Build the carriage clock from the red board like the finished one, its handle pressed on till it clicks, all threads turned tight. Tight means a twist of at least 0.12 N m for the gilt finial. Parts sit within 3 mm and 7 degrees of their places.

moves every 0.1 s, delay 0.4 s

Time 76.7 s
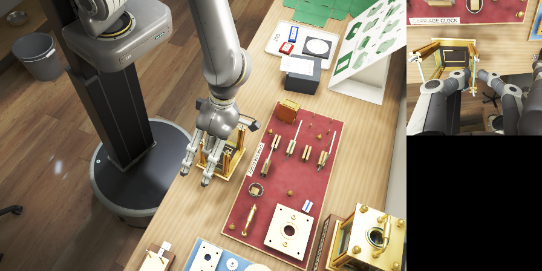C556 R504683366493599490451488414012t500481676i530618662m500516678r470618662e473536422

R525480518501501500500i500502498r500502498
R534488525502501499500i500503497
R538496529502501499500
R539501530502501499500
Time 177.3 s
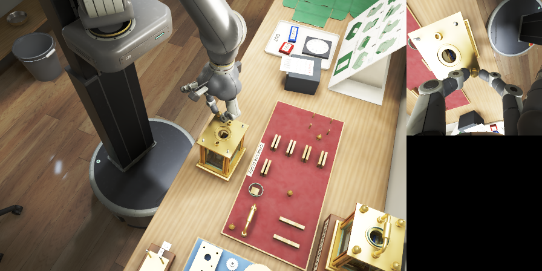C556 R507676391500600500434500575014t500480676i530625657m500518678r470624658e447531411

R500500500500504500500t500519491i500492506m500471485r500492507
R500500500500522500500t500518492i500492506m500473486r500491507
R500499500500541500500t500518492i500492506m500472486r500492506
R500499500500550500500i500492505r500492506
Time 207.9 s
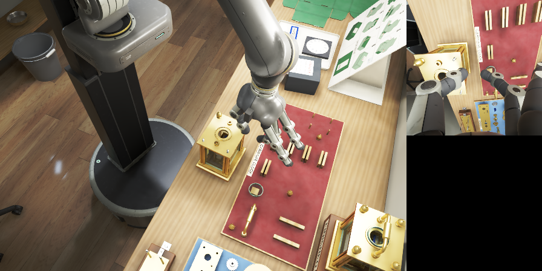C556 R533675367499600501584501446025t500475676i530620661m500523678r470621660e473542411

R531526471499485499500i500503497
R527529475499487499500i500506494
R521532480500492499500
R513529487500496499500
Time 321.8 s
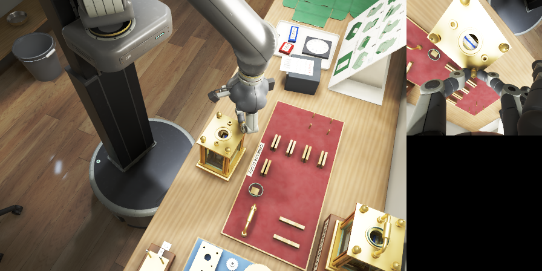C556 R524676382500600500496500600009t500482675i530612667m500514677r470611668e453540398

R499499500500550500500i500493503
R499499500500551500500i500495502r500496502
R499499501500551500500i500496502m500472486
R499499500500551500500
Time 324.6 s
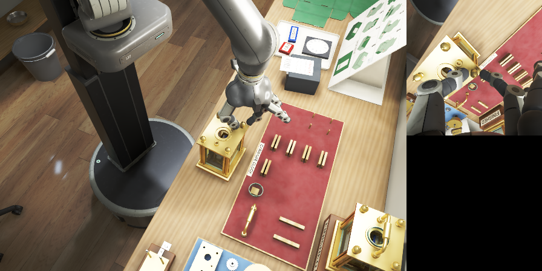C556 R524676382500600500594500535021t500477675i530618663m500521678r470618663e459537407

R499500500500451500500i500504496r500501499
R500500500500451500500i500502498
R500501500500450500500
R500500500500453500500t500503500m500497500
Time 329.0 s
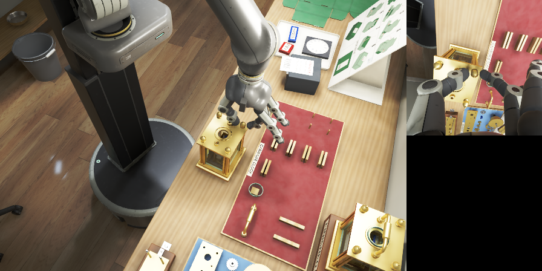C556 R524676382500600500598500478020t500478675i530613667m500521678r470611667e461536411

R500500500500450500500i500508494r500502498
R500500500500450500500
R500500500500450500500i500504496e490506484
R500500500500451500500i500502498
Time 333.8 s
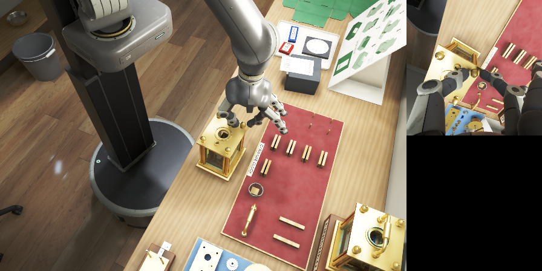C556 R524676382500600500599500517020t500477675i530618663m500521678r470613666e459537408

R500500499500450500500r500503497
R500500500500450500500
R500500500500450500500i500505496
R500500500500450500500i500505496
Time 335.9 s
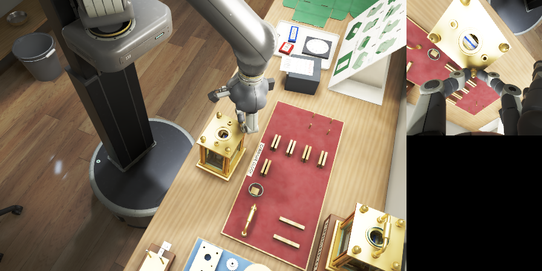C556 R524676382500600500486500599009t500482675i530615665m500515677r470616664e452541396

R499500500500550500500i500493504r500492505
R499500500500550500500r500491504
R499500500500551500500
R499500500500551500500i500498501r500495502
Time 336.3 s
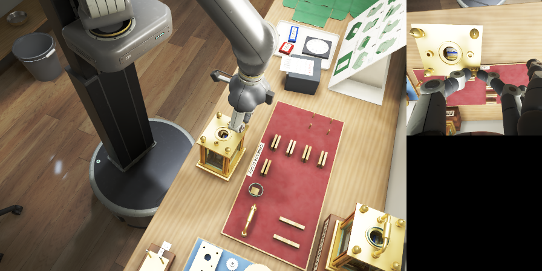C556 R524676382500600500568500573009t500482675i530605671m500515677r470605671e457538404

R499500501500551500500
R499500501500551500500
R499500501501550500500
R499500501501550500500
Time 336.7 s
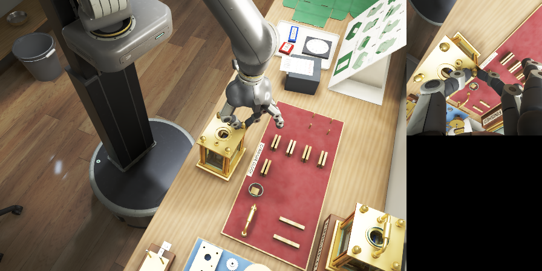C556 R524676382500600500600500503009t500483675i530599675m500515677r470595676e461536410

R499500501500551500500e505499509
R499500501500548500500t500512495i500499500m500480491
R499500501500532500500t500504499m500493498
R499500501500514500500t500499500i500501500m500501500
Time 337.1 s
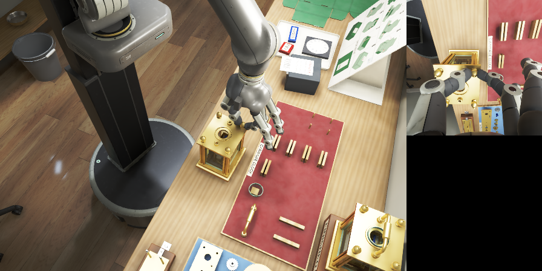C556 R524676382500600500573500432009t500483675i530598675m500515677r470594676e464535415

R499500501500502500500t500498500i500501500m500502500
R500500501500494500500t500496500m500502500
R500500500500476500500
R500500500500458500500t500498500m500501499
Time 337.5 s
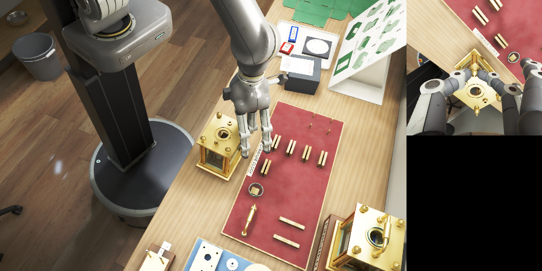C556 R524676382500600500522500402011t500482675i530597675m500516678r470594676e466535417

R500500500500450500500
R500500500500450500500
R500500499500450500500
R500500499500450500500t500499500i500510494m500501500r500511494
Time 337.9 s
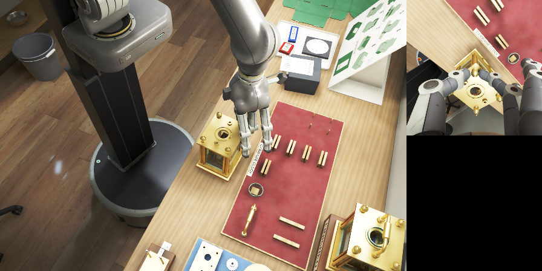C556 R524676382500600500545500411017t500479675i530599675m500519678r470594676e464535415

R499500500500450500500t500498501i500518489m500501501r500520489
R499500500500450500500i500519487m500502501r500520489
R500500500500450500500i500516488r500515490
R500500500500450500500t500499500i500506495r500512491
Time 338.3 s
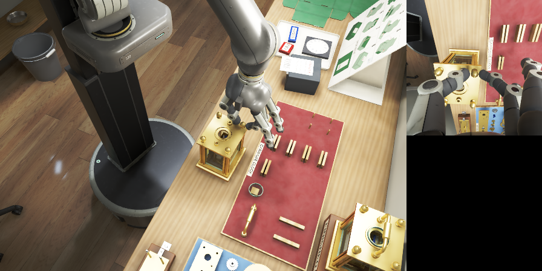C556 R524676382500600500595500469017t500479675i530599675m500520677r470594676e461536410

R500500500500451500500t500499500i500506495r500509492e491504485
R500500500500451500500i500505496r500507494
R500500499500450500500i500505496
R500500500500450500500i500505496
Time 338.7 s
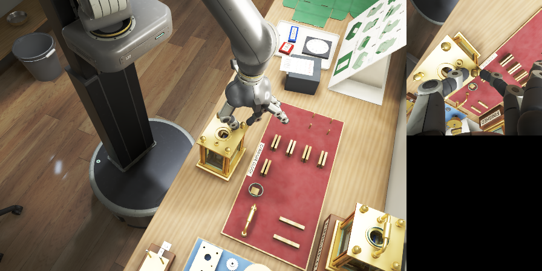C556 R524676382500600500590500544021t500477676i530616664m500521678r470616664e458537406

R500500500500450500500i500504496
R500500500500450500500
R500500500500451500500
R500500500500454500500t500504500m500496500
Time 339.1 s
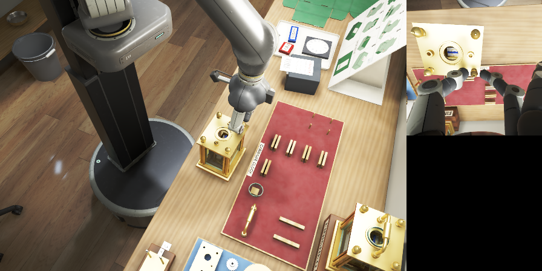C556 R524676382500600500542500591021t500477676i530621661m500521678r470624658e455539400

R500501500500468500500t500505500m500495500
R500500500500484500500t500505500
R500500500500494500500t500505500m500495500
Rt500500499m500495500
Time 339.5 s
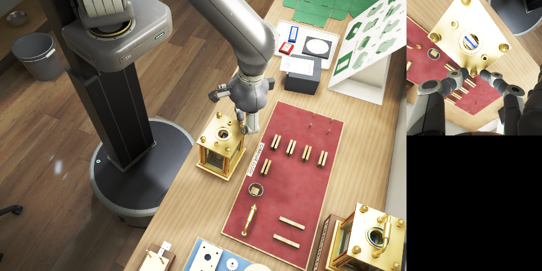C556 R524676382500600500458500591022t500477676i530624657m500521678r470624657e450542394

Rt500504498i500499501m500494498
Rt500511495i500495505m500484493r500496504
R500500500500504500500t500518492i500493506m500475487r500493506
R500500500500522500500t500519492i500493506m500473486r500492506
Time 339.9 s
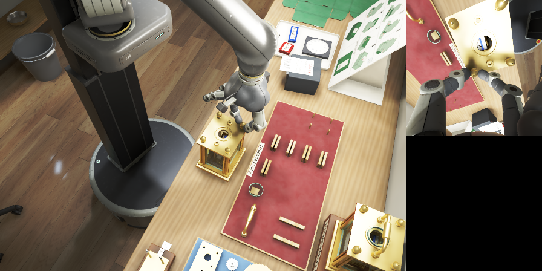C556 R524676382500600500438500578013t500481676i530624657m500517679r470624657e450543392

R500499500500541500500t500519492i500492506r500492506
R500499500500550500500i500492506m500474487r500492506
R500500500500551500500i500492506r500492505
R500499500500551500500i500492505r500492505
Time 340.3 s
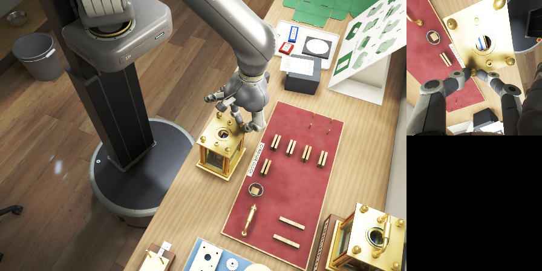C556 R524676382500600500444500583010t500482675i530620661m500515677r470620661e450543393

R500499500500551500500i500492505r500492505
R500499500500550500500i500493504r500492505e506496511
R500499500500550500500i500493504r500492505
R499500500500551500500i500494503r500491504
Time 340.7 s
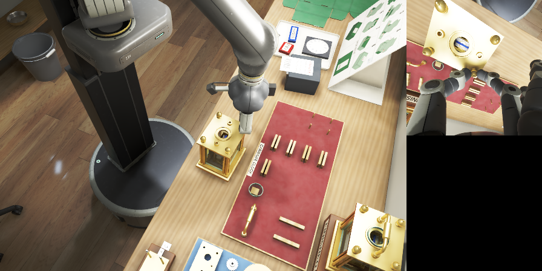C556 R524676382500600500516500599009t500482675i530611668m500515677r470610668e453540398

R499500500500551500500
R499500500500551500500t500517493i500496502m500473487r500495502
R500501500500551500500
R500502499500551500500t500514494i500496501m500474487
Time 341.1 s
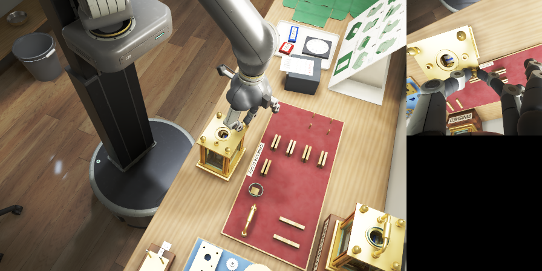C556 R524676382500600500581500559009t500483675i530602673m500515677r470601673e457538404

R499503499500550500500t500510496i500498500m500481492r500501500
R499504500500551500500t500507497i500502499m500488495r500504498
R498504500501551500500t500503499i500508496m500495498r500508496
R498504499501551501500t500501500i500511494m500498499r500512494
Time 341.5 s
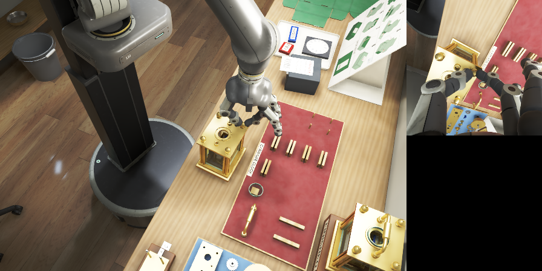C556 R524675382500600500597500474004t500485674i530597676m500512676r470595676e461535411

R497504499500548501500i500512493r500513493
R497504500500532500500i500511494m500496499r500510494
R498504500500514500500t500501500i500508495r500507495
R498503500500504501500i500505497r500505497
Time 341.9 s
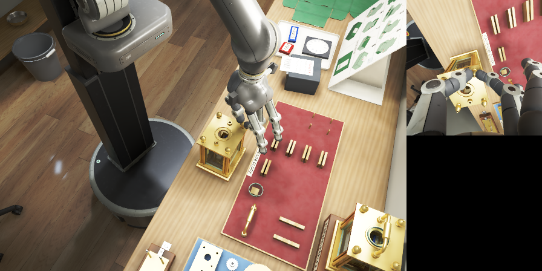C556 R525675382500600500550500413005t500485674i530602673m500513676r470602673e465535416

hold
hold
Rm500496500
Rt500501500m500499500
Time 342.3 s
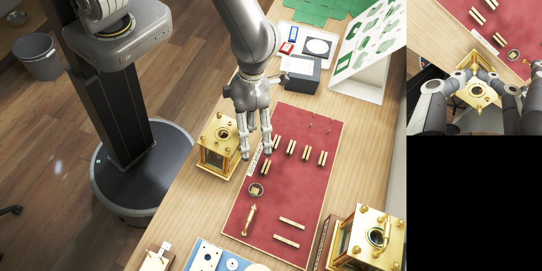C556 R524675382500600500520500402007t500484675i530613666m500514676r470613666e466535418

Rt500499500i500499500m500501500
Rt500498500m500502500
Rt500496500m500503500
hold
Rt500497500m500502500
Rm500501499
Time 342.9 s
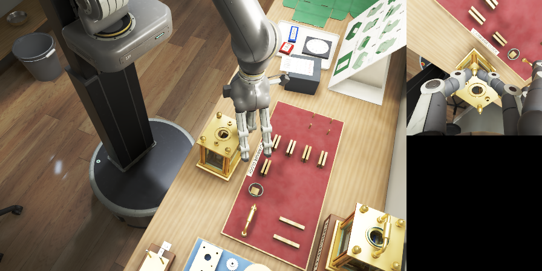C556 R524675382500600500520500402009t500483675i530614666m500515677r470615665e466535418

Rt500499500
hold
R500499500
R500494500
R500489500
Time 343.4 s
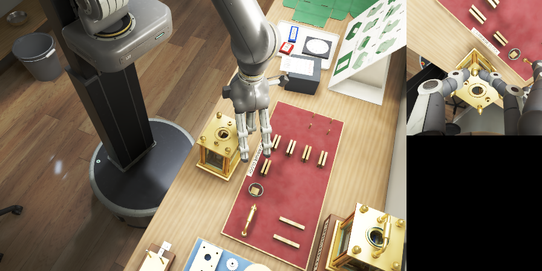C556 R524676382500600500521500402016t500479675i530614665m500519676r470615665e466535418

R500487500t500498500i500505496m500501501r500505496
R500489500t500498501i500507495m500502502r500507494
R500494500t500498501i500508494r500508493
Rt500498501i500506495r500506495
Ri500504497m500501500
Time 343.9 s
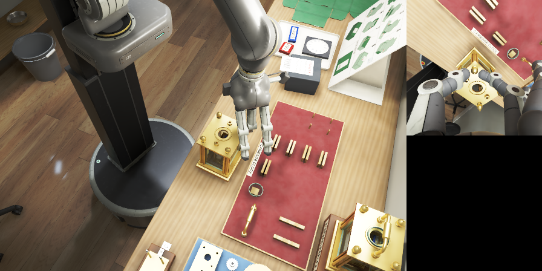C556 R524672382500600500521500402017t500479675i530614665m500519676r470615665e464533420

Ri500503498r500502498
Rt500499500m500501500
Rt500490504m500510504
Rt500467507m500532506
Rt500445504m500554503
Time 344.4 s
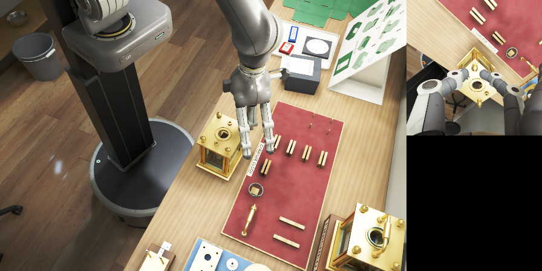C556 R524671382500600500521500402021t500477676i530623658m500521678r470624658e464533420

Rt500444499m500558497
Rt500456493m500541494
Rt500475493
hold
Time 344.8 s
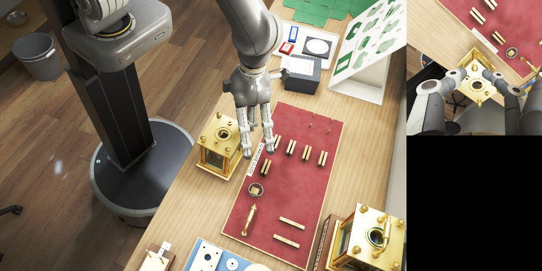C556 R524671382500600500521500402056t500461681i530624657m500540683r470624657e464533420

hold
R497500502500495500500t500501499m500497500
R494499503500489500500t500510499m500489499
R493499504500482500500t500510499
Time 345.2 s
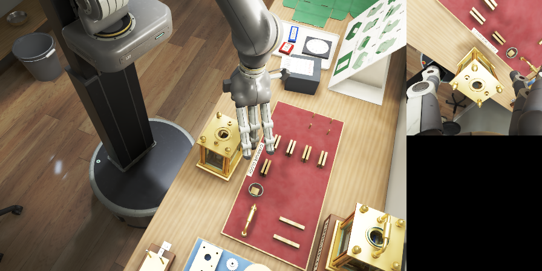C556 R524671382500600500521500402152t500411677i530624657m500589679r470624657e464533420

R493499504500476500500t500510499m500490499
R494499503500472500500t500508500m500489500
R495499503500469500500t500508500m500487500e490498494
R494499503500468500500t500507500m500488500
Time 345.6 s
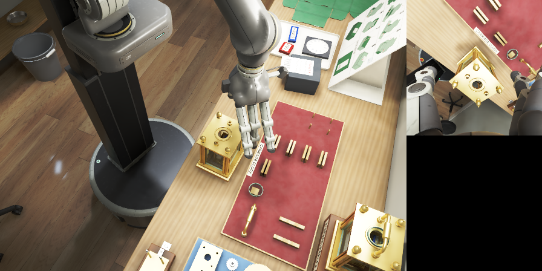C556 R522671383500600500532500405144t500415677i530624657m500582679r470624657e462532421

R494500502501469500500t500507499m500488500
R495500502501469500500t500507499m500488500
R495499503500469500500t500507499m500488500
R495499503500469500500t500508500m500488500
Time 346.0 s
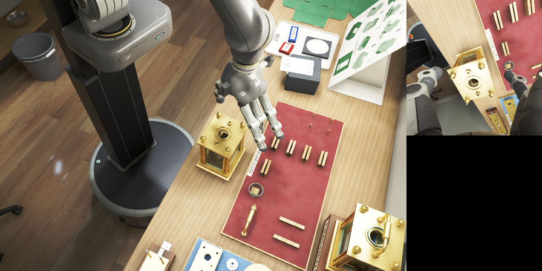C556 R520670385500600499571500429120t500425676i530624657m500568678r470624657e458531419

R495499503500469500500t500509500m500488496
R495500503500469500500t500510500m500488491
R495500502500469500500t500510500m500487486
R494499502500469500500t500510500m500488486
